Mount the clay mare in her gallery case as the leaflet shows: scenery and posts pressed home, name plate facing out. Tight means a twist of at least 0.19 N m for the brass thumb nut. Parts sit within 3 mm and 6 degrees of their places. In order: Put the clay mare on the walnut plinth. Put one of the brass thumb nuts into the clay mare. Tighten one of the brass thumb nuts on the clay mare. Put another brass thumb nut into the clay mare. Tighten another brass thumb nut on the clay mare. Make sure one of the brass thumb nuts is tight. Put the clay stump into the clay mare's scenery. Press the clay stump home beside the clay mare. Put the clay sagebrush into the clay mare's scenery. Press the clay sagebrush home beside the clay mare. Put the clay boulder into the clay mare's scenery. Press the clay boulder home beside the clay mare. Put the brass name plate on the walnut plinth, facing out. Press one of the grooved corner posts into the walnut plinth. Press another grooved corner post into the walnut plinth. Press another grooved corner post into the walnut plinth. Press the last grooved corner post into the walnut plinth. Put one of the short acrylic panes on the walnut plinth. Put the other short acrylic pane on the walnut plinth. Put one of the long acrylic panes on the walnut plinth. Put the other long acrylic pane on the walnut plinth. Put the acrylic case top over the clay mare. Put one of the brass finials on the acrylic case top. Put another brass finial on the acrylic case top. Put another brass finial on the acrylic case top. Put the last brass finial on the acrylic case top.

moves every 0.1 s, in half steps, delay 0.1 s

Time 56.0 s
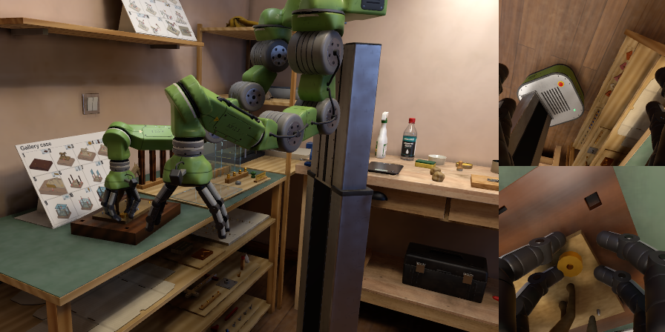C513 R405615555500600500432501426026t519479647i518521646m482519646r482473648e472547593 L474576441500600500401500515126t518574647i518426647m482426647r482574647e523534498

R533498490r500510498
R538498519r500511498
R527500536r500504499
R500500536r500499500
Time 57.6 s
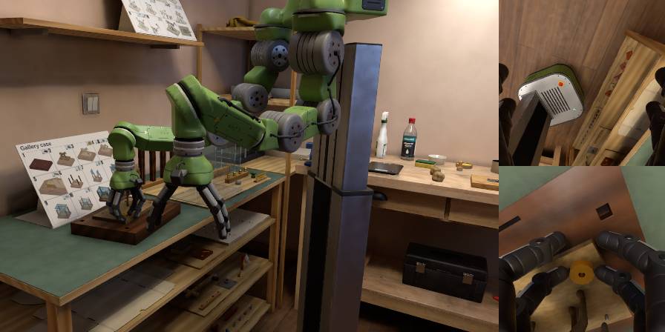C513 R408615556500600500432500426026t519479647i518521646m482520647r482479646e475550595 L475576441500600500401500515126t518574647i518426647m482426647r482574647e523534498

R475498499
R488498490
R511498481r500504499
R526498476r500507499
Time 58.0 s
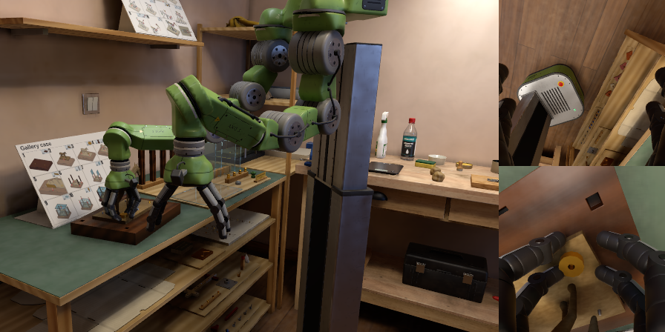C513 R405615556500600500432500427026t519479647i518521646m482520647r482473647e472547593 L475576441500600500401500515126t518574647i518426647m482426647r482574647e523534498

R530498480r500511498
R536498505r500512498
R535498530r500511498
R516500537r500502500
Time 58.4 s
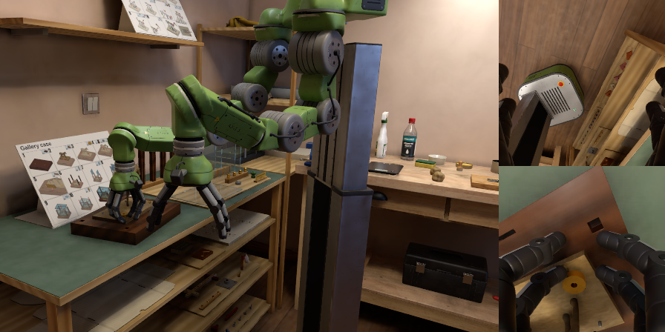C513 R411615554500600500432500426026t519479647i518521646m482520647r482481646e479552595 L475576441500600501401500515126t518574647i518426647m482426647r482574647e523534498

R491500531r500498501
R479500529500500500500m500498499r500496501
R472500525m500494498
R467500501m500491498
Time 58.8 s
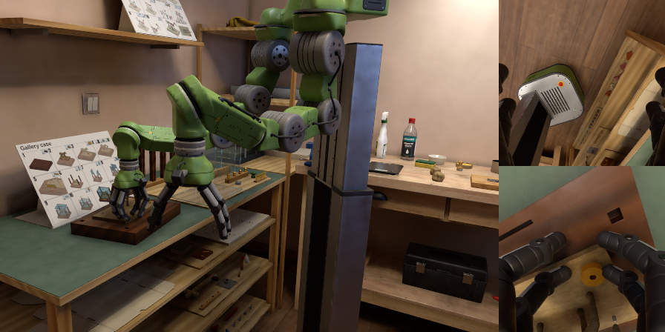C513 R409615559500600499433499426026t519479647i518521646m482528648r482480647e477552597 L475576441500600501401500515126t518574647i518426647m482426647r482574647e523534498

R471500477m500491498
R491496469m500497499
R513498473m500501500
R527498473
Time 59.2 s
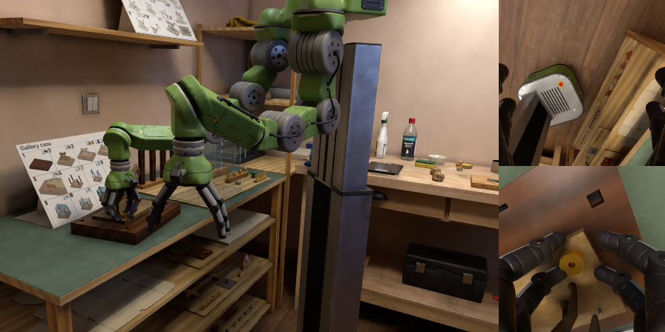C513 R405615556500600500432500426026t519479647i518521646m482519646r482474648e473548593 L474576441500600500401500515126t518574647i518426647m482426647r482574647e523534498

R532498479r500508498
R537498502r500510497
R535500530r500508498
R514500538r500501500
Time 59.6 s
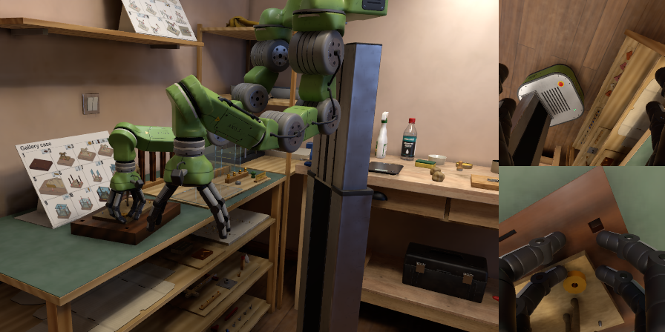C513 R410615553500600500433500426026t519479647i518521646m482521646r482479646e477550593 L475576441500600500401500515126t518574647i518426647m482426647r482574647e523534498

R490500534
R477498529r500498501
R472500525m500494499
R467500501m500490498
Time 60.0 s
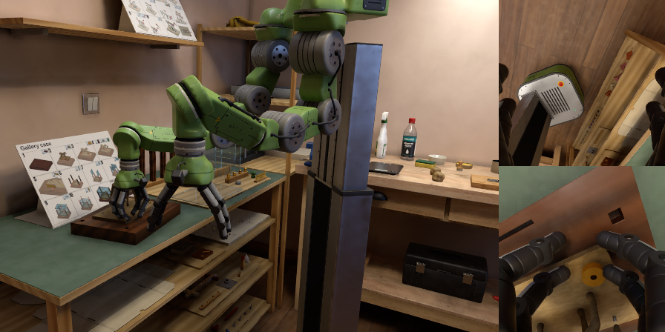C513 R410615558500600499433499426026t519479647i518521646m482529648r482480646e478552597 L475576441500600500401500515126t518574647i518426647m482426647r482574647e523534498

R470500475m500490498
R488496468m500497500
R513498473m500501500
R529498472r500504499
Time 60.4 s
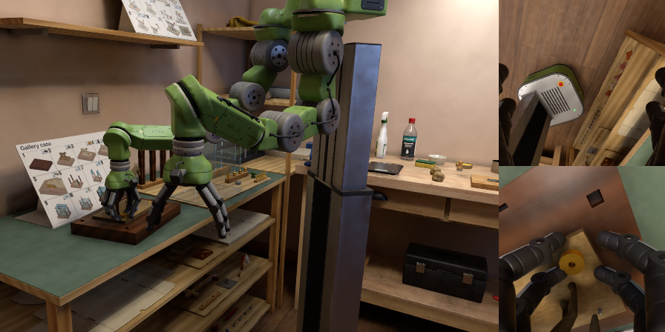C513 R404615556500600500432500426026t519479647i518521646m482519646r482475648e472547593 L474576442500600500401500515126t518574647i518426647m482426647r482574647e523534498

R535498476r500507498
R537498502r500510498
R534498528r500509498
R514500538r500502500
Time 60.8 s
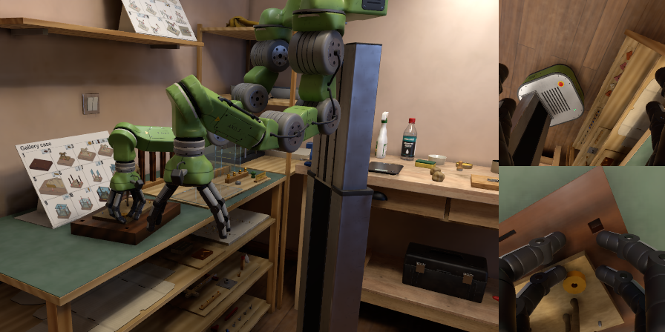C513 R410615553500600500433500426026t519479647i518521646m482521646r482478647e477550593 L475576441500600500401500515126t518574647i518426647m482426647r482574647e523534498

R490500534r500499500
R478500531
R477500525m500495499
R486500503m500490499
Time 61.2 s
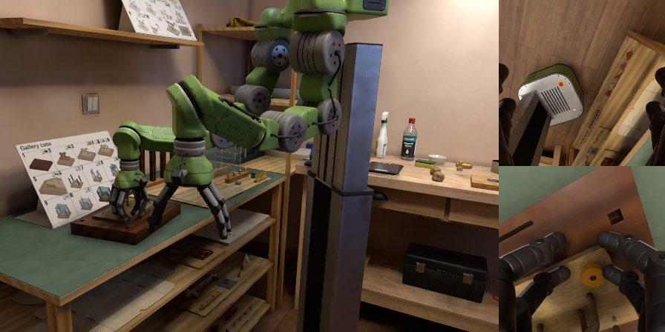C513 R409615559500600499433499426026t519479647i518521646m482528648r482480646e477552597 L475576441500600500401500515126t518574647i518426647m482426647r482574647e523534498

R496500482m500490498
R502498481m500492499
Rm500495499
hold
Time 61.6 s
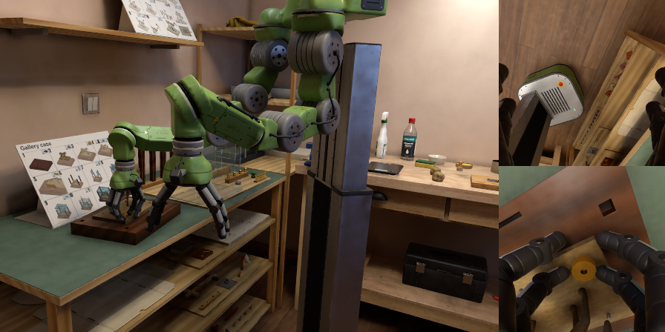C513 R408615557500600500433500426026t519479647i518521646m482520646r482480646e476550595 L474576441500600500401500515126t518574647i518426647m482426647r482574647e523534498

hold
R502480504t500498500i500503500m500501500r500497500
R503462505500498500500m500502500
R513444516498492501500i500502500m500503500
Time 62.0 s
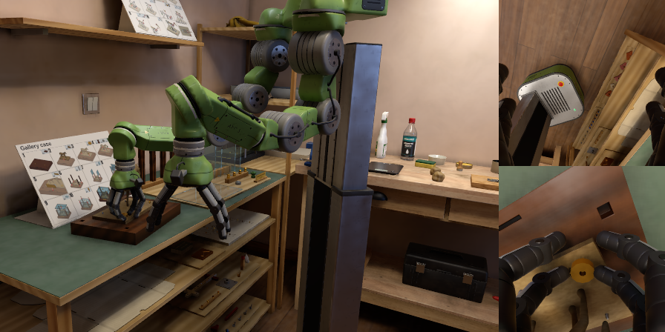C513 R408614557500600500433500426027t519478647i518521646m482519646r482479646e476550595 L475576441500600500401500515126t518574647i518426647m482426647r482574647e523534498

R526440534498484501500m500504500
R541448560498476501500
R552462581499470498500
R555480598499464498500
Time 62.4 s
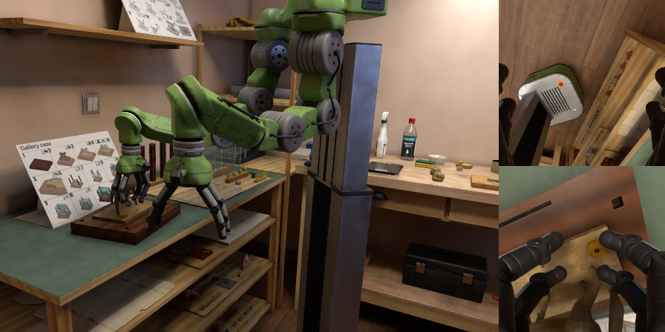C513 R412602563499600498441498420031t519477647i518523646m482522646r482477646e481553599 L475576441500600501401500515126t518574647i518426647m482426647r482574647e523534498

R550494605497462499500
R543508608497460499500
R535514610499458498500
R530520610499454498500
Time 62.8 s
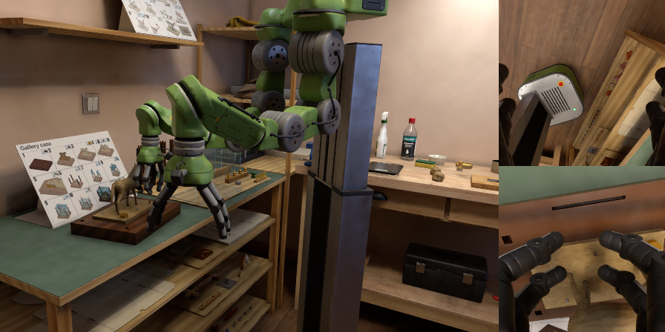C513 R422600584499600495464495407031t519477647i518523646m482523646r482477646e493558611 L475576441500600500401500515126t518574647i518426647m482426647r482574647e523534498

R527522612498454496500
R523526614498454496500
R520526613499454498500
R520528613499454498500
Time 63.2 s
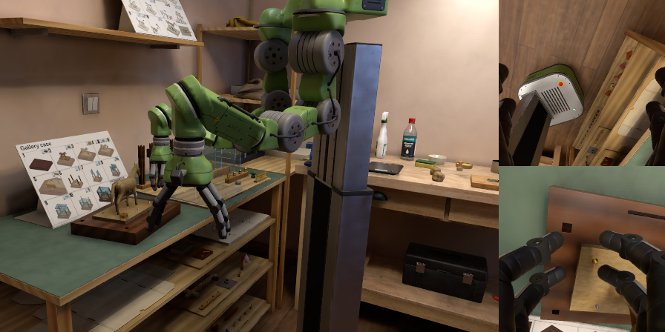C513 R427605609503600493499493400031t519477647i518523646m482523646r482477646e502559620 L475576441500600500401500515126t518574647i518426647m482426647r482574647e523534498

R518528612500454496500
R517528610500454496500
R517528610499456498500
R518526612499458498500
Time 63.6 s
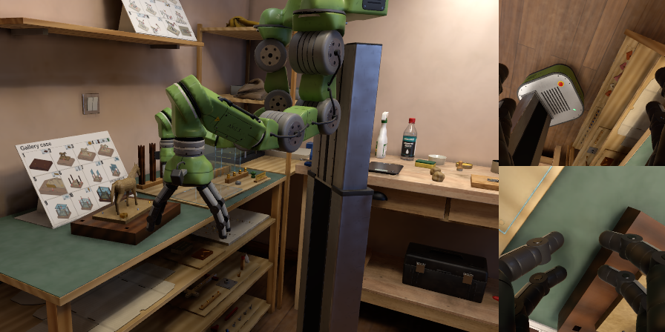C513 R430610629506600493528491404031t519477647i518523646m482523646r482477646e502559623 L475576441500600500401500515126t518574647i518426647m482426647r482574647e523534498

R519524614500460496500
R520520613500462496500
R524516611501464497500
R525512608501468497500
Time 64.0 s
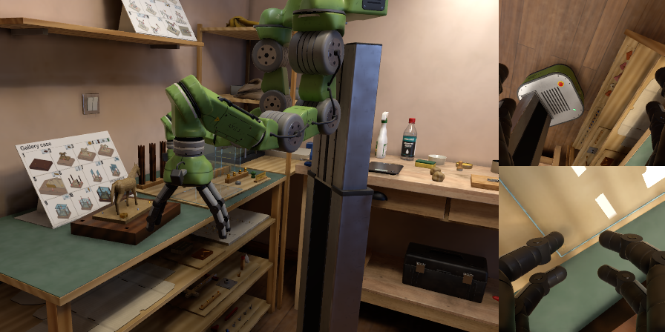C513 R433615652511599493554488416031t519477647i518523646m482523646r482477646e499557629 L475576441500600500401500515126t518574647i518426647m482426647r482574647e523534498

R525508604502474499500
R522504589502482499500
R520502571502490499500
R515500548
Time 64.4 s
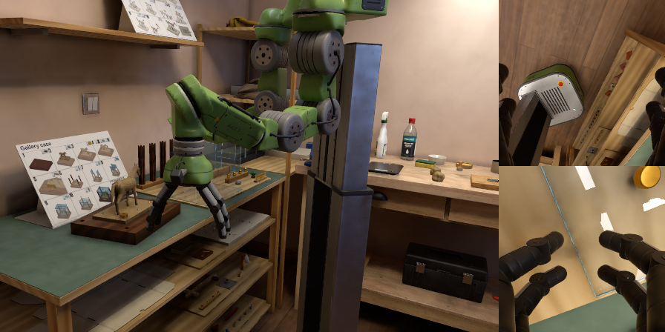C513 R438617675513599495569487429031t519477647i518523646m482523646r482477646e495554638 L475576441500600500401500515126t518574647i518426647m482426647r482574647e523534498

R511500530
R507498514
R503498505
hold
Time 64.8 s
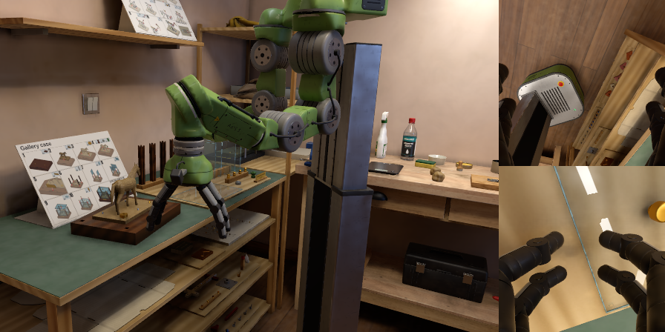C513 R440618681513599496569487429031t519477647i518523646m482523646r482477646e495554639 L475576441500600500401500515126t518574647i518426647m482426647r482574647e523534498

hold
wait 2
R504500498
R503500496
hold
